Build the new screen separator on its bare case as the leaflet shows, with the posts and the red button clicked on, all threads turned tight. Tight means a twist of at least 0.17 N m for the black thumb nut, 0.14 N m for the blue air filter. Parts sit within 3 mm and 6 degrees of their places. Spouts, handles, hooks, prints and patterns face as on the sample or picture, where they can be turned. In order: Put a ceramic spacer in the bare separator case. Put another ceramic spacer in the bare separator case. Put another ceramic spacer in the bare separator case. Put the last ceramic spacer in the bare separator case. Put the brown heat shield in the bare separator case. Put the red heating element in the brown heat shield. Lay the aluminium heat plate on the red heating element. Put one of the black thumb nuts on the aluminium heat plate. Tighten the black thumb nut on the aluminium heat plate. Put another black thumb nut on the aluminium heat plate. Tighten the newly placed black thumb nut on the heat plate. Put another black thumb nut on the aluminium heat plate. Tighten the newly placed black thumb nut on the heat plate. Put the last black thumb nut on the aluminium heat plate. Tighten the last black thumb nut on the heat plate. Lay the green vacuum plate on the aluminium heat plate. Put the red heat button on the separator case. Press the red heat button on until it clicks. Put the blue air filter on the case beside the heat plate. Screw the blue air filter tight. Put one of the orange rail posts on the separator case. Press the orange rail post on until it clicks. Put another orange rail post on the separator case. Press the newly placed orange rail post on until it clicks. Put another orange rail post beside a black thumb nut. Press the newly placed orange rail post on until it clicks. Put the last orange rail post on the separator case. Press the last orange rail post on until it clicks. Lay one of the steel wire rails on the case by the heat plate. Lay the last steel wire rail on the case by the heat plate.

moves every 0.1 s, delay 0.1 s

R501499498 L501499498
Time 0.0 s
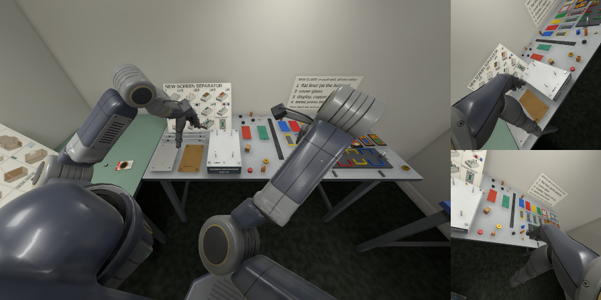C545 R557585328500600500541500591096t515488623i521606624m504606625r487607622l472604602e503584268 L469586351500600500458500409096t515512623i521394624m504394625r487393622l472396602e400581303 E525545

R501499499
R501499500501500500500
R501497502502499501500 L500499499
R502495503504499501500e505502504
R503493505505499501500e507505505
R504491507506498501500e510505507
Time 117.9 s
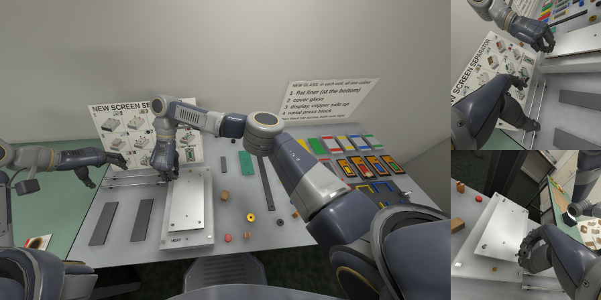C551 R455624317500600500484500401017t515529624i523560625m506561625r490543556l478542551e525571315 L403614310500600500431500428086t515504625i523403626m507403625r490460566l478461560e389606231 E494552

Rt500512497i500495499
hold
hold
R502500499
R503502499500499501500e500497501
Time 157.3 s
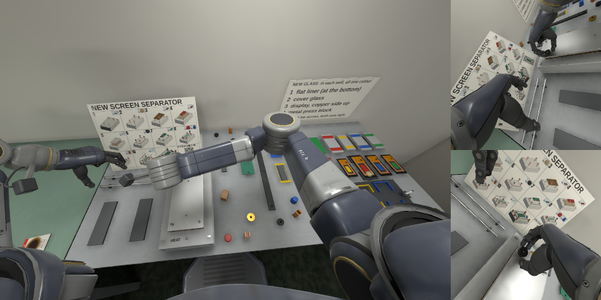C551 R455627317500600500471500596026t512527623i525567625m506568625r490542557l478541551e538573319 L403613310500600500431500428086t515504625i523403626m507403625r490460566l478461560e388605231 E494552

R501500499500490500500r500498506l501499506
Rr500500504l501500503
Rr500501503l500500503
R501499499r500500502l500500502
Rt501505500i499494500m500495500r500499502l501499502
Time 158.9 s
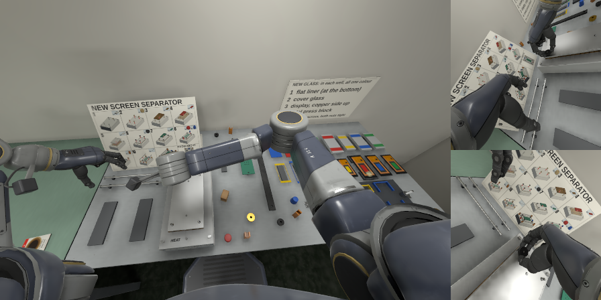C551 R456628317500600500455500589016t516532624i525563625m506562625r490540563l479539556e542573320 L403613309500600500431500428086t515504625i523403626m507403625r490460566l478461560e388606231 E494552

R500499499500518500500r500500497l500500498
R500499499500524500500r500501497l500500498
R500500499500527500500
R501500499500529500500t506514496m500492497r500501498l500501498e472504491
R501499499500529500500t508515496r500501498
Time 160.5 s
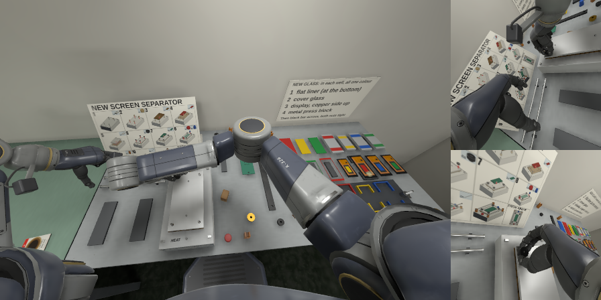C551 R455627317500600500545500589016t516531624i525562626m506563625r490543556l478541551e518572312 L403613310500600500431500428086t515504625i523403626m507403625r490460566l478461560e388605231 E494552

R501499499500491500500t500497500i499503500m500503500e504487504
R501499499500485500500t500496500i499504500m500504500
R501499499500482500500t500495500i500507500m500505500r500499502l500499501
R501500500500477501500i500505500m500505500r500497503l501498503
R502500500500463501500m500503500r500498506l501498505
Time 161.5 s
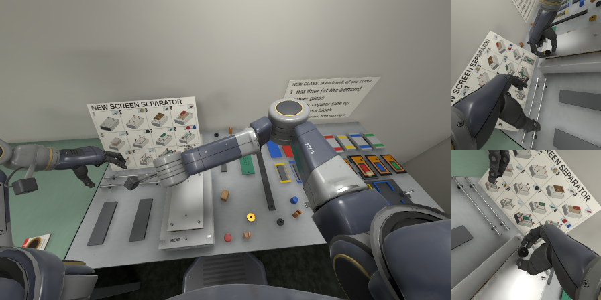C551 R455627317500600500456499590031t515524625i524570626m507570625r490540563l479539557e540565320 L403613310500600500431500428086t515504625i523403626m507403625r490460566l478461560e388605231 E494552

R500500499500500500500r500500502l500500502
R501500499r500500502
Rt500506500i500494500m500495500l500500501
hold
Rt500506500i500493500m500495500
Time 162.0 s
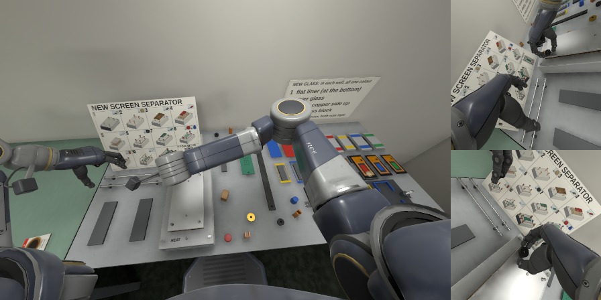C551 R455627317500600500455500589026t515527625i524567626m507568625r490540565l478539559e541565320 L403613310500600500431500428086t515504625i523403626m507403625r490460566l478461560e388606231 E494552

Rt500502499i500498499m500499499
Rt500507498i500496499m499497499
Rt501512496i499494498m499495498r500500497l501500497
R501499499500503500500t500509498i499495499
R501499500500510500500t501510497i499495498r500500497
R501499500500518500500t501511497i499493498m500494498r500500497l501501498
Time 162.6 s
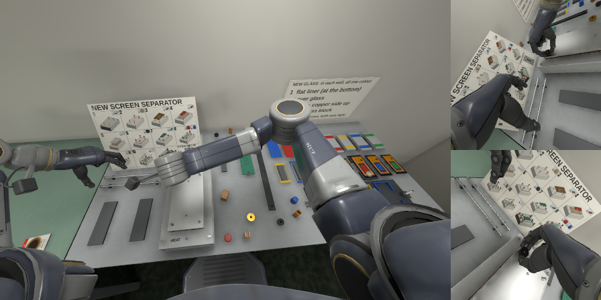C551 R455628317500600500456500590017t515532624i524563625m506565625r491540563l479539557e541565320 L403613310500600500431500428086t515504625i523403626m507403625r490460566l478461560e388605231 E494552

R502499500500524500500t502513496l501501498
R501499500500528500500t503514496i499493498m500494498r500500497l500500498e474504493
R502500500500529500500t505516494i498492497m500493497r500500497l500500498
R502499500500529499500t507518494i498491497m500492497l500500498
R502499500500529499500t509519494r499501498l500501498e473505489
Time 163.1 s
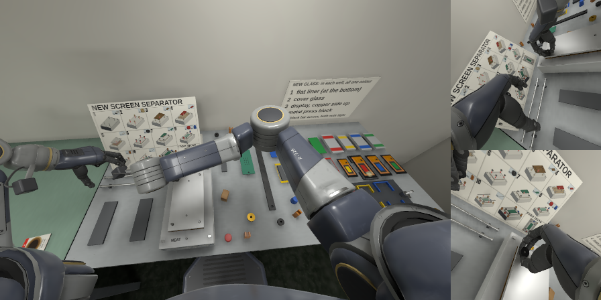C551 R455628317499600500505500600016t511532623i524562625m506564624r491540559l479540553e529568317 L403613310500600500431500428086t515504625i523403626m507403625r490460566l478461560e388605231 E494552

R501499499500527500500
R501499499500523500500t511519494l500501499e480498491
R500499499500518500500t513519494r500501499l500501499e484492493
hold
R501499500t515517494i497491497r500501499l500501499
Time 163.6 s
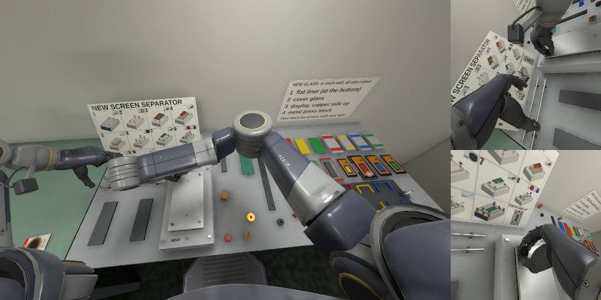C551 R455628317500600500545500589014t508533623i525562625m506563625r490541557l478541551e518569313 L403613310500600500431500428086t515504625i523403626m507403625r490460566l478461560e388606231 E494552

Rt516516495r500502499
Rm499494497
R502499500500501500500t506510497i498495498m500496498r500501500
Rt494502499i500499500m500499500r500499500
R502498499t492500499i501502500m501501500
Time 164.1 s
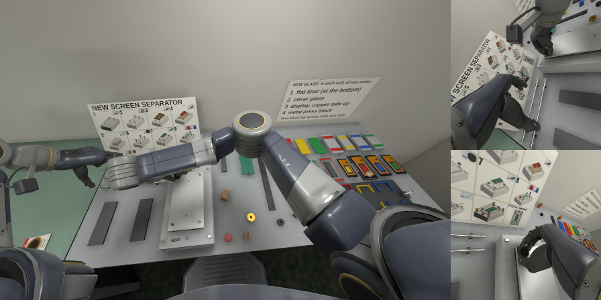C551 R455628317500600500545501589016t516532624i524562625m506564624r490543556l478542551e518568312 L403613310500600500431500428086t515504625i523403626m507403625r490460566l478461560e388606231 E494552

Rt494499499i501503500m500502500r500499500
Rt496498499i500504500m500504500
Rt500495500i500506500m500505500r500499502l500499501
Rt503494501i499505500m500503500r500499504l501498503
Rt505496501l501498506
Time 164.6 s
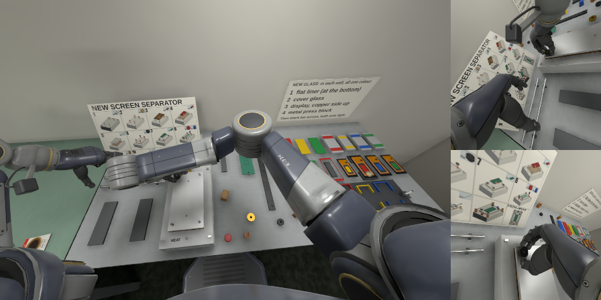C551 R455627317500600500545500589026t509527623i525568625m506569625r490541557l478541551e518568312 L403613310500600500431500428086t515504625i523403626m507403625r490460566l478461560e388606231 E494552

Rt504498501r500499506l500500504
Rt503499500l500499503
R501499499i499500500r500500504l500500502e498492500
R501497499t501500500r500500502e498489500
R501493499r500500502l500500502e499491500
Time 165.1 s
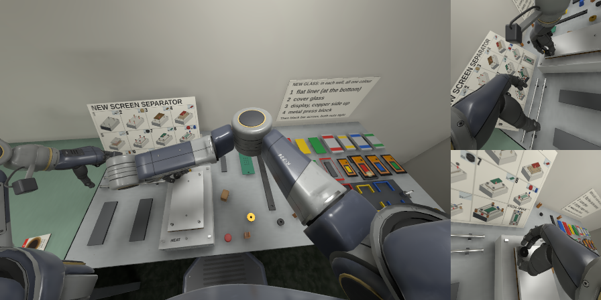C551 R455627317500600500545500589031t514524624i524570625m506569625r490540564l478540557e517566312 L403613310500600500431500428086t515504625i523403626m507403625r490460566l478461560e388605231 E494552

R501490499e499490500
R501489499e498486500
R501491499e497489499
R501495499l501500501e498494499
Re500499500
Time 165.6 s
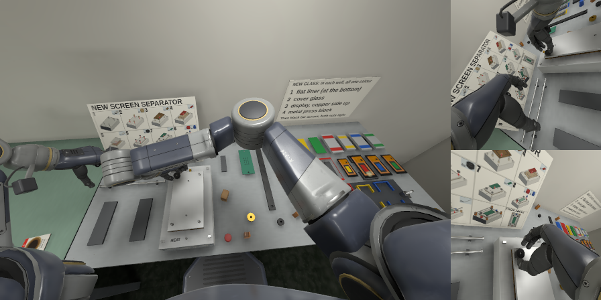C551 R455623317500600500545500589030t515524624i523570625m506569625r490540566l478539559e517560312 L403613310500600500431500428086t515504625i523403626m507403625r490460566l478461560e388606231 E494552

hold
hold
R503497502500498500500t500493500i500507500m500508500 Le502497499
R504495506500496499500
R507492512500492498500
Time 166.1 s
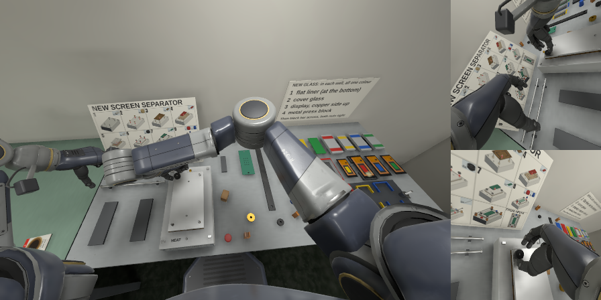C551 R456623318500600500544500590038t515521624i523573625m506573625r490540566l479539560e518561313 L403614310500600500431500428086t515504625i523403626m507403625r490460566l478461560e389606231 E494552

R509488518500488498500
R511484524499485497500
R513483527499483497500e525485509
R514483528499482497500e527483508
R513483528500482497500
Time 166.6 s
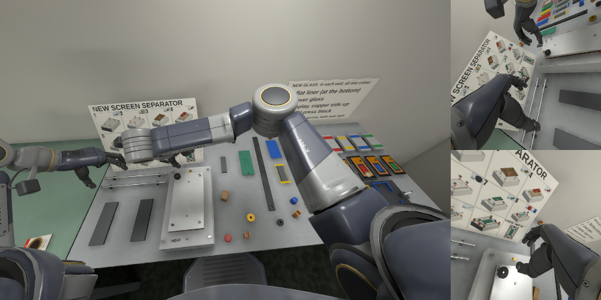C551 R461616330506600499519500598045t514517624i523577625m506577625r490540566l479539560e528555317 L403614310500600500431500428086t515504625i523403626m507403625r490460566l478461560e389606231 E494552

R513483528500482497500
R514483528500482496500
R514483528501482496500
R514483528501482497500e526491502
R513483528501482497500e525489500
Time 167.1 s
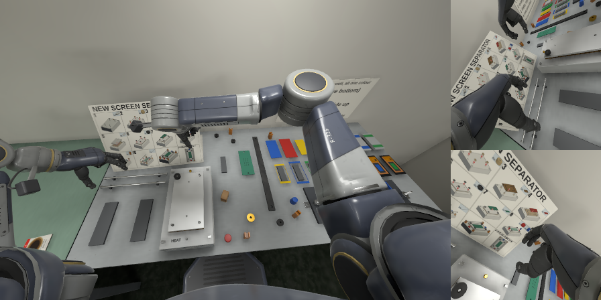C551 R468607346513599502485500599045t514517624i523577625m506577625r490540566l479539560e543549320 L403614309500600500431500428086t515504625i523403626m507403625r490460566l478461560e389606230 E494552

R513484527501482497500
R514484527501482497500
R514483528502482497500
R514483528502482497500
R514484527502482497500
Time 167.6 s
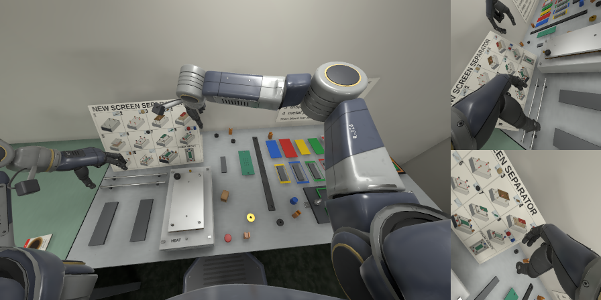C551 R475598362517598509452500588045t514517624i523577625m506577625r490540566l479539560e556545320 L403614309500600500431500428086t515504625i523403626m507403625r490460566l478461560e389606230 E494552

R514484527503482497500e514500499
R514485527503482497500e512501499
R514489527503481497500e512506499
R514496527503481498500e508511501
R514506526503483498500
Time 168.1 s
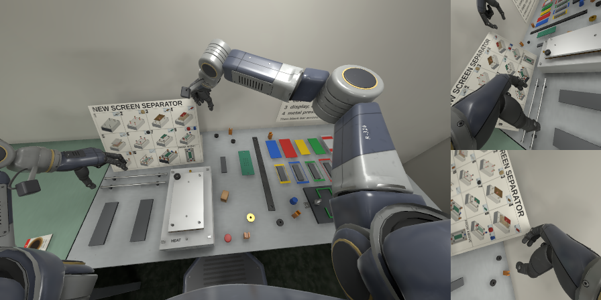C551 R482591378517597520425500566045t514517624i523577625m506577625r490540566l479539560e564546319 L403615309500600500431500428086t515504625i523403626m507403625r490460566l478461560e389606230 E494552

R513517523503485498500
R510529517502488499500
R507540512502491499500
R505548508502494499500e500526501
R504552504501497500500e498526501
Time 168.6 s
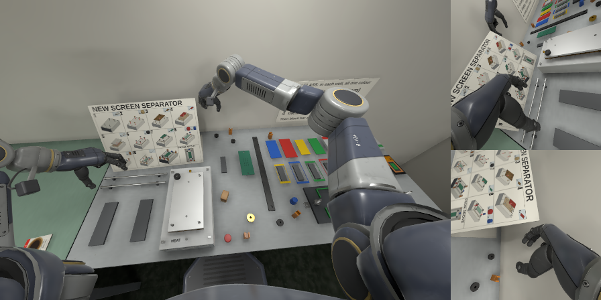C551 R486606389515595527412500547045t514517624i523577625m506577625r490540566l479539560e566558320 L403614309500600500431500428086t515504625i523403626m507403625r490460566l478461560e388606230 E494552

R503552503501498500500e499528498
R503551502501497500500e495529499
R503549502e495527497
R503547502500498500500e491528497
R502538501e492523496
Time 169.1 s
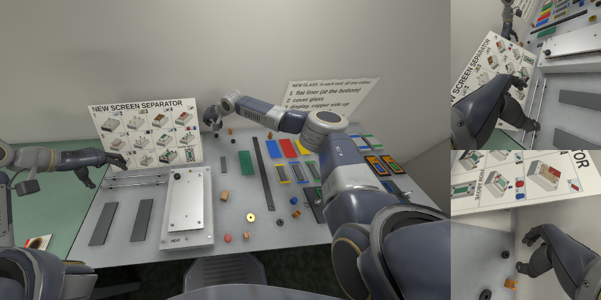C551 R488635391514595528410500543045t514517624i523577625m506577625r490540566l479539560e565573319 L403614309500600500431500428086t515504625i523403626m507403625r490460566l478461560e389606230 E494552

R501528500501499500500e493516497
R501516500
R502507499
R501502499
R501500499
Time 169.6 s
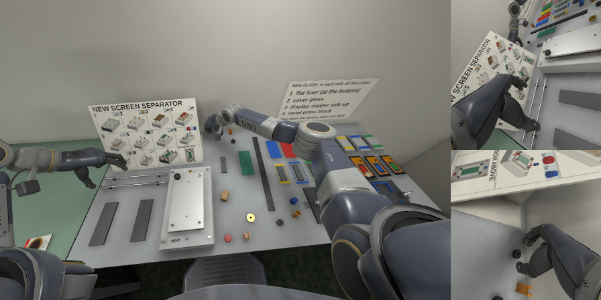C551 R488646392514595529409500542045t514517624i523577625m506577625r490540566l479539560e563581318 L403615309500600500431500428086t515504625i523403626m507403625r490460566l478461560e389606230 E494552

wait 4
R501498499
hold
hold
hold
R502503499t501505500i500496500m500496500
R502508500
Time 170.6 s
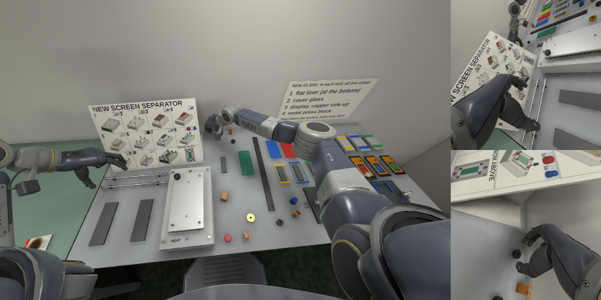C551 R488646392514595529409500542045t514517624i523577625m506577625r490540566l479539560e562581318 L403615309500600500431500428086t515504625i523403626m507403625r490460566l478461560e389606230 E494552

R502513502499500501500t500505500i500496500m500496500
R502516503t500504500i500496500m500496500
R502513502t500503500i500496500m500496500
R502507501t500503500i500496500m500496500
R502502500t500504500i500496500m500496500
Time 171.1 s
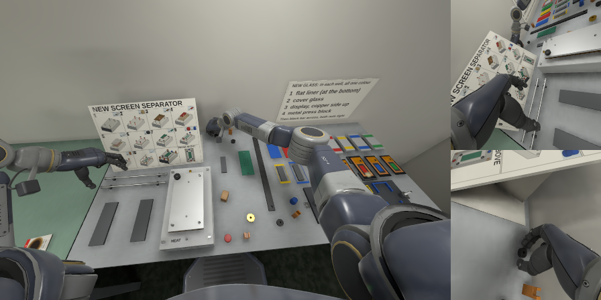C551 R488653393513595528409500542032t515524624i523570625m506571625r490540566l479539560e560585317 L403615309500600500431500428086t515504625i523403626m507403625r490460566l478461560e389606230 E494552

Rt500504500i500496500m500496500
Rt500504500i500496500m500496500
Rt500504500i500495500m500496501
Rt500504500i500495500m500496501
Rt500501500i500494500m500498500
